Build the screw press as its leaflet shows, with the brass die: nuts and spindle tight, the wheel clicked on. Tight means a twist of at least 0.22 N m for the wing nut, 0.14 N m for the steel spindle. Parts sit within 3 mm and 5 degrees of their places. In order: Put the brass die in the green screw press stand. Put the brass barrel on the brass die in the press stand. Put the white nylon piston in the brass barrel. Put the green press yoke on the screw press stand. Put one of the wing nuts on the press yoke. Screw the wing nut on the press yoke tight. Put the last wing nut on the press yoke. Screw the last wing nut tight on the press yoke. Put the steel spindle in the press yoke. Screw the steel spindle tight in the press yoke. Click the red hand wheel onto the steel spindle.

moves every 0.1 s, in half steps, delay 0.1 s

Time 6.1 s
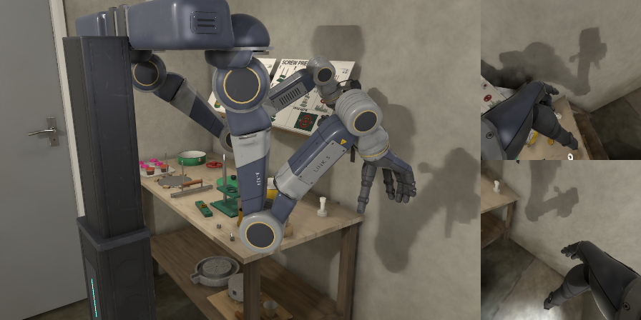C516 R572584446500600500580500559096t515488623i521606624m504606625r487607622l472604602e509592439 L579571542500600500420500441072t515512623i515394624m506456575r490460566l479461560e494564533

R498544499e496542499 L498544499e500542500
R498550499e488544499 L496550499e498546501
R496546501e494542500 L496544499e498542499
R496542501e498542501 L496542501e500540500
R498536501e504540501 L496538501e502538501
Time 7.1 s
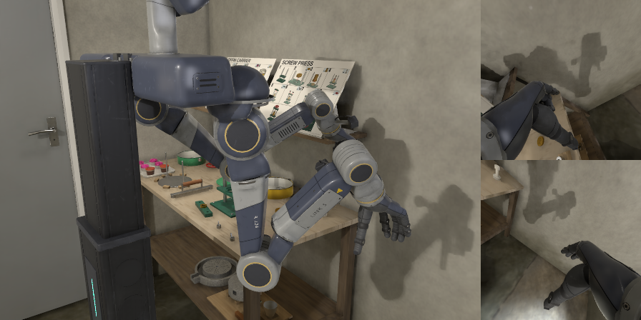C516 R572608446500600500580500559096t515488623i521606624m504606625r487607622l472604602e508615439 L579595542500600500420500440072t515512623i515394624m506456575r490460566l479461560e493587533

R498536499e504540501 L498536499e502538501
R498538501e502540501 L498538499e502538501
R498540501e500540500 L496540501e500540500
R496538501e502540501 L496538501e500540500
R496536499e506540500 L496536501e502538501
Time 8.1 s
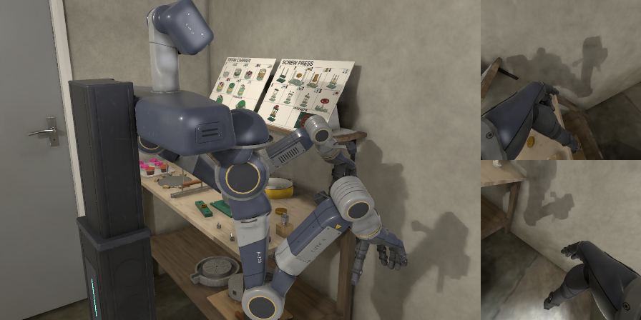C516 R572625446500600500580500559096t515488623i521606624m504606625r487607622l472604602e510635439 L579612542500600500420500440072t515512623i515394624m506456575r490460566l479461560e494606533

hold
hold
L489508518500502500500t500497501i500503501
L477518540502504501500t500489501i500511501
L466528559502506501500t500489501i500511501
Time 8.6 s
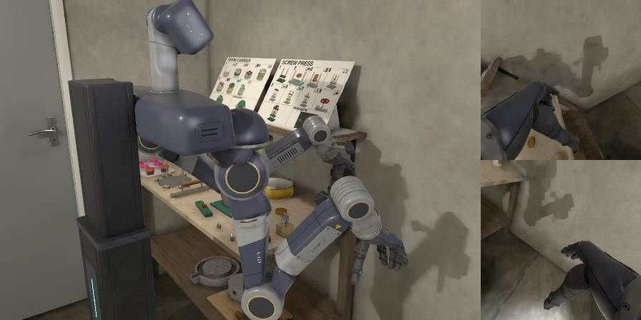C516 R572625446500600500580500559096t515488623i521606624m504606625r487607622l472604602e510635439 L578613545500600500419500441069t515511624i515396624m506456575r490460566l479461560e493607534

L459534572502508501500t500487500i500512500
L455538579504510501500t500495501i500505501m500500499l500500499
L454538581504510501500t501480500i501521500m500500497r500500498l500500498
L454538583504510501500t500493500i500506500m500500499r500500499l500500499
L454540583506510502500t501481498i501517498m500500498r500500498l500500499
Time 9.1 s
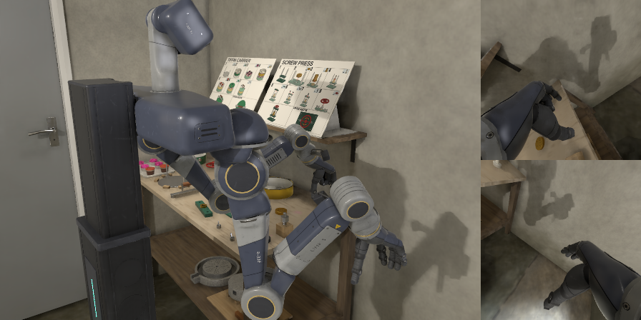C516 R572625446500600500580500559096t515488623i521606624m504606625r487607622l472604602e510635439 L567623566499600503414501448037t516489625i516419626m506456573r490460565l479461559e482615541

L454540583506510502500t499508499i499490499m500500502r500500501l500500501
L454540583503510503500i499491500
L454540583503510503500t499512500
L454542581504508501500
L454542581506508500500i500499500
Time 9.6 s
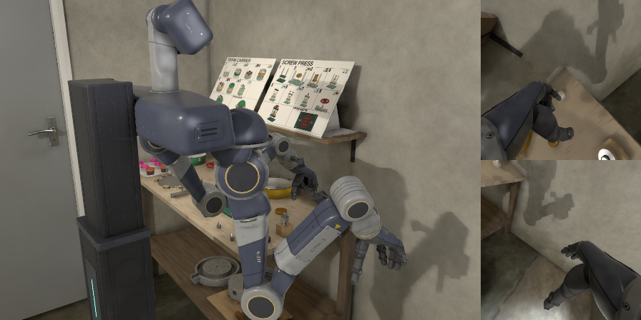C516 R572625446500600500580500559096t515488623i521606624m504606625r487607622l472604602e510635439 L555635589497600508410501457045t515494624i515413625m506456575r490460566l479461560e472621547

L454542581506510502500
L454542581506510502500
L455544577506508502500
L459548570506508502500
L466548559504508499500
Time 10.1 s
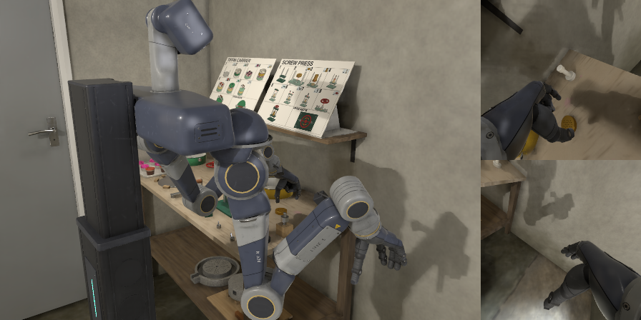C516 R572625446500600500580500559096t515488623i521606624m504606625r487607622l472604602e510635439 L543647611496599513406501465046t515495624i515412625m506456575r490460566l479461560e464623551

L478542538504504499500
L487534517
L495518505
L498504499500500500500
hold
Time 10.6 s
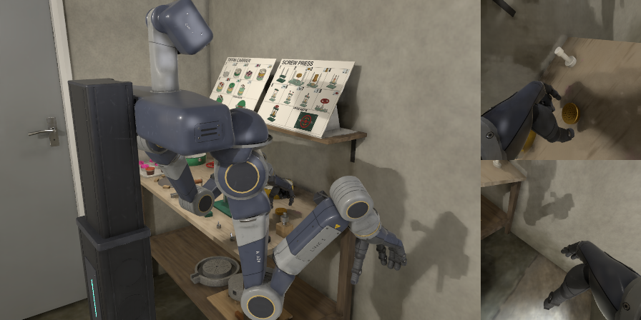C516 R572625446500600500580500559096t515488623i521606624m504606625r487607622l472604602e510635439 L539656619497599515405502468046t515495624i515412625m506456575r490460566l479461560e461623553

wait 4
L498496499
hold
hold
hold
L499508498t500495500i500505500
L501518498500502500500
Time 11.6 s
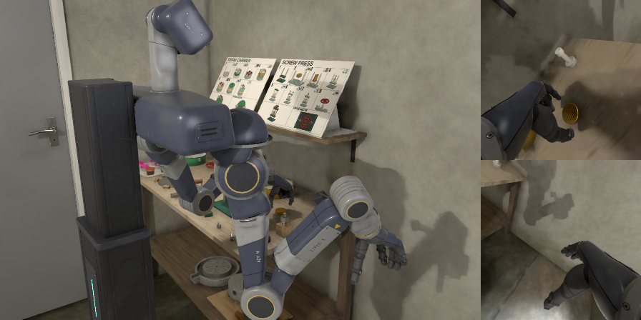C516 R572625446500600500580500559096t515488623i521606624m504606625r487607622l472604602e510635439 L539656619497599515405502468046t515495624i515412625m506456575r490460566l479461560e461623553

L501524498t500495500i500505500
L501522498t500496500i500505500
L499516498t500496500i500505500
L499508498t500496500i500505500
Lt500496500i500505500
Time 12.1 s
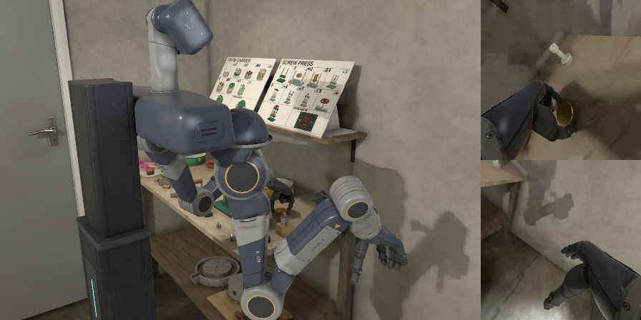C516 R572625446500600500580500559096t515488623i521606624m504606625r487607622l472604602e510635439 L539661619497599515405502469035t515488624i515420625m506456575r490460566l479461560e461624552

Lt500496500i500505500
Lt501496500i500505500
Lt501496500i500501500
Lt501497500i500503500
Lt501491499i501510498m500500498r500500498l500500498
Lt501484498i501516497m500500497r500500497l501500497
Lt501483497i502518496m500500497
L498498499t502481497m500500497r500500497l501499497
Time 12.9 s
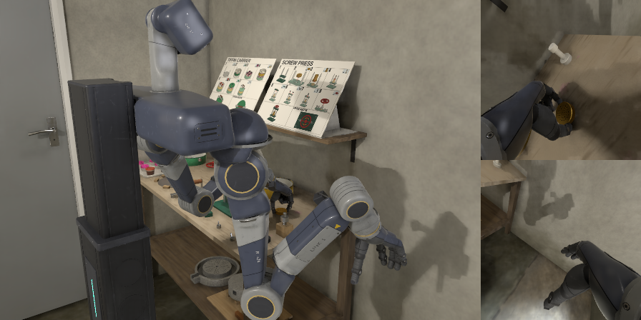C516 R572625446500600500580500559096t515488623i521606624m504606625r487607622l472604602e510635439 L539661619497599515405502469028t515485624i515426625m506456573r490460564l479461558e461624552

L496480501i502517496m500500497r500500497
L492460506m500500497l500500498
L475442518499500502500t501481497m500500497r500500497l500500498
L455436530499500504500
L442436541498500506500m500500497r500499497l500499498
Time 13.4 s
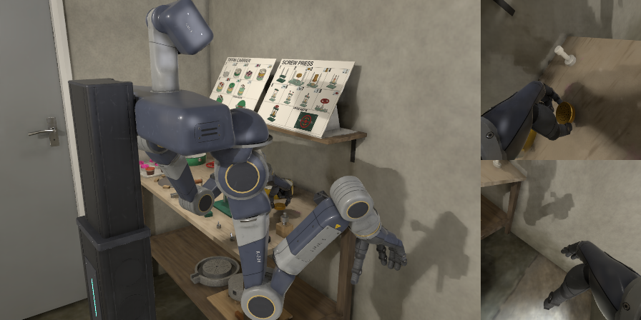C516 R572625446500600500580500559096t515488623i521606624m504606625r487607622l472604602e510635439 L537655621496599515405501469028t515484624i515427625m506456568r490460560l479460554e461623554

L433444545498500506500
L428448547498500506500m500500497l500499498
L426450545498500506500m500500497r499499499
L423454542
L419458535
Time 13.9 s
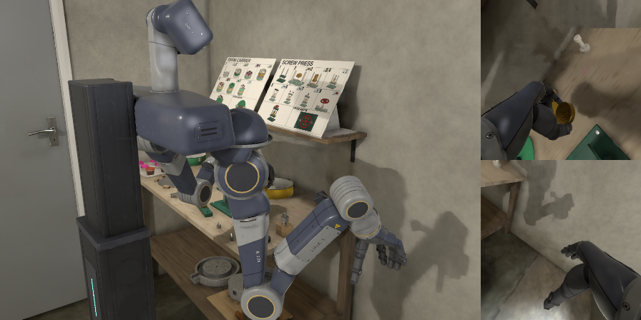C516 R572625446500600500580500559096t515488623i521606624m504606625r487607622l472604602e510635439 L518640633491599514405496469028t515484624i515427625m506456564r490459557l478459552e458619562

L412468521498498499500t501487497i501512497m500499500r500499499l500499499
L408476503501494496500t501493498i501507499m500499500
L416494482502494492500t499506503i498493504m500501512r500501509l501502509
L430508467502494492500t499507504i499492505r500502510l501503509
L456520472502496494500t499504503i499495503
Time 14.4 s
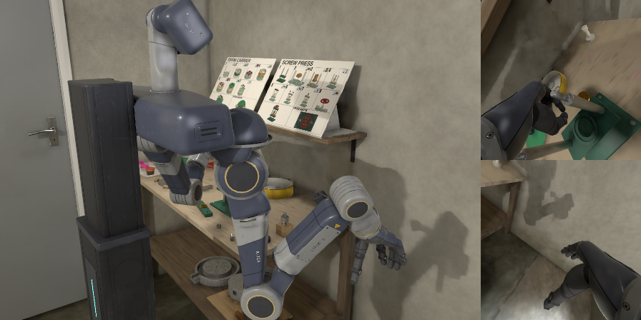C516 R571624446500600500580500559096t515488623i521606624m504606625r487607622l472604602e510635439 L495632637494599514406499466000t516464621i517445622m506456565r490459558l478459552e450621563

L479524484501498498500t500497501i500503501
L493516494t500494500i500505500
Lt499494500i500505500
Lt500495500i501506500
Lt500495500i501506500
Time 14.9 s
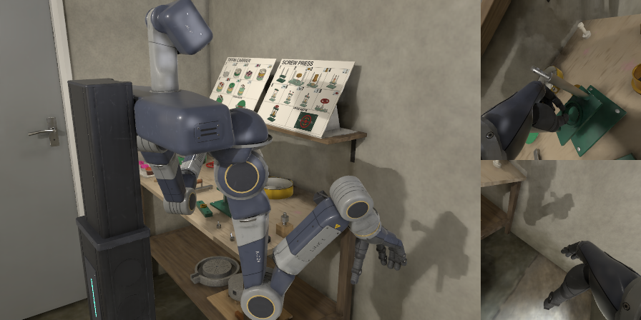C516 R572625446500600500580500559096t515488623i521606624m504606625r487607622l472604602e510635439 L489637633496599515407502464000t515464624i516443626m506457574r490460566l479461560e447626556

L502498501500498500500t500504500i500498500
L513492512499488504500t500514500i499484499
R499500498 L529486524496474507500t500522500i498476500
L541484533493460511500t500526500i499471499
L546484537495448511500t500521500i499477499
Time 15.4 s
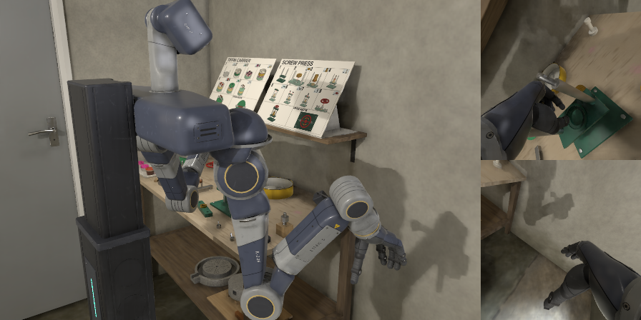C516 R571624446500600500580500559096t515488623i521606624m504606625r487607622l472604602e510635439 L492635636492599513411499455013t515474625i516434626m506457575r490460566l479461560e450624559

L542492528498442506500i500487499
L535502515502438501500
L529510508502436499500
L526516503505436497500
L528522497507436498500
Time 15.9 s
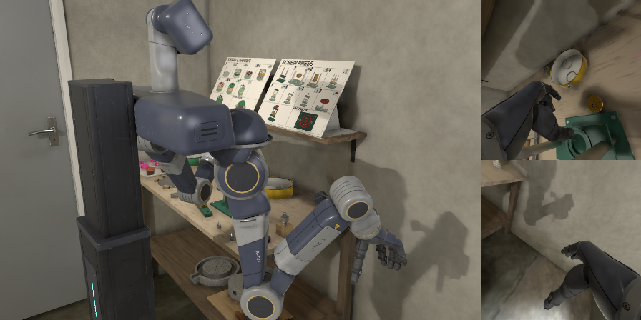C516 R571625446500600500580500559096t515488623i521606624m504606625r487607622l472604602e510635439 L503635642483599502448493415045t515494625i515412625m506457575r490460566l479461560e460619562

L529528493506436500500
L526536488506436500500
L522544485506436500500
L516552486506442500500
L511556488506452500500
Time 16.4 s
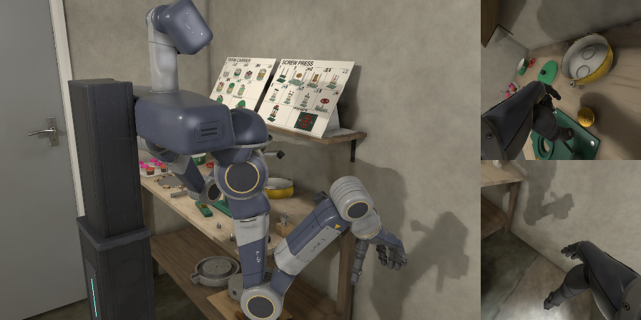C516 R572625446500600500580500559096t515488623i521606624m504606625r487607622l472604602e510635439 L510644640484599498507499400045t515495625i515412625m506457575r490460566l479461560e468616559

L504550491504470501500
L502536494502486501500
L499518498
hold
hold
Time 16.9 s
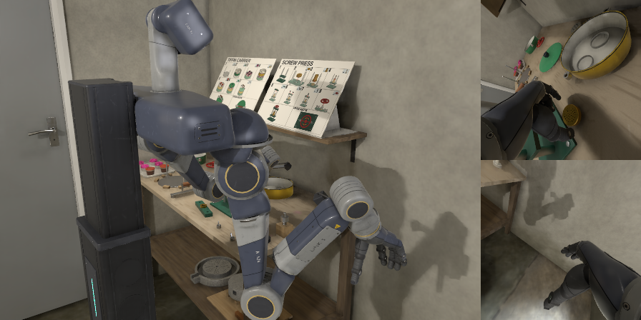C516 R572625446500600500580500559096t515488623i521606624m504606625r487607622l472604602e510635439 L512656638484599497531502405045t515495625i515412625m506457575r490460566l479461560e472614559

hold
L501510498500498500500t500497500i500506500
L501520496
L501522496t500497500i500505500
L499522498t500497500i500505500
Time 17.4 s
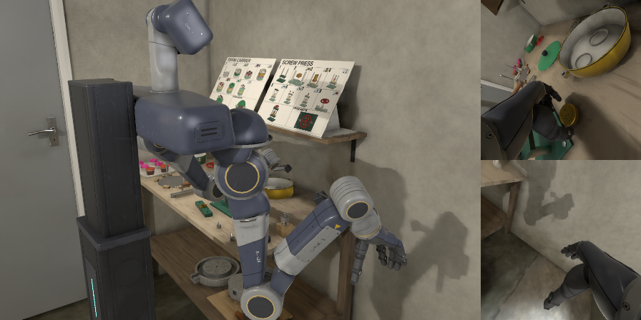C516 R572625446500600500580500559096t515488623i521606624m504606625r487607622l472604602e510635439 L512659638484599497532502405040t515492625i515417625m506457575r490460566l479461560e472614559

L499516498t500497500i500505500
L498506499t500497500i500505500
L498502499t500497500i500505500
Lt500497500i500505500
Lt501496500i500505500
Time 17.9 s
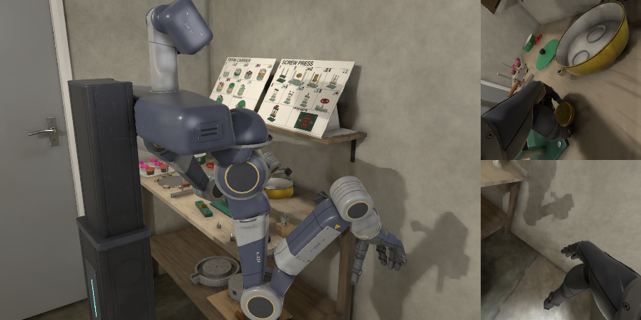C516 R572625446500600500580500559096t515488623i521606624m504606625r487607622l472604602e510635439 L512661638484599497532502405035t514490625i515424625m506457575r490460566l479461560e472614558

Lt501496500i500499500
Lt501495500i500499500
Li500498500
Lt501495500
Lt501495500
Lt501495500
Lt501499500i500501500
Lt501494499i501506499m500500499r500500499l500500499
Lt501488498i501512498m500500497r500500497l500500498
Lt502481497i502516496l501500497
L496498499m500500497r500500497
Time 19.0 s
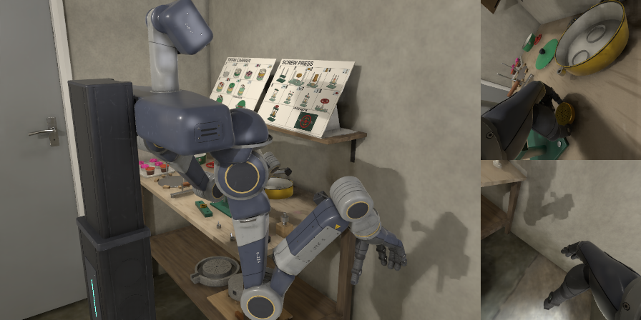C516 R572625446500600500580500559096t515488623i521606624m504606625r487607622l472604602e510635439 L512662638484599496532502405029t514486624i515427625m506457573r490460564l479461558e472614558

L496480499500502500500t502481497i502516497m500500497r500500497l501499497
L498456501500510500500m500500497r500500497
L497434505499530498500i501516497m500500497r500500497l500500498
L490424506494548498500i501517496m500500497r500499497l500500498
L482430508492560500500
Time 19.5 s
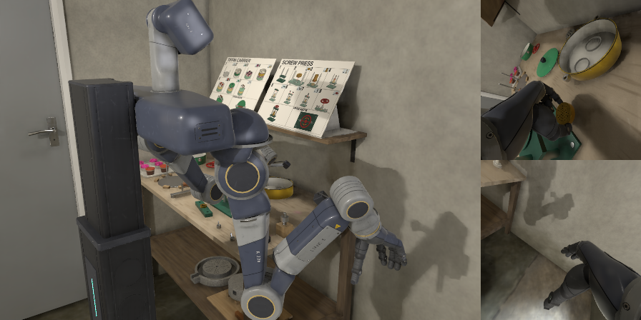C516 R572625446500600500580500559096t515488623i521606624m504606625r487607622l472604602e510635439 L512652639485599497517500401028t515485624i515427625m506457568r490460560l479460554e470616558

L475438510490566499500m500500497r500499498l500499498
L471448509489568501500
L467452508493568502500
L464460503496568501500t501482497m500499498r500499499l500499499
L464466497498568499500
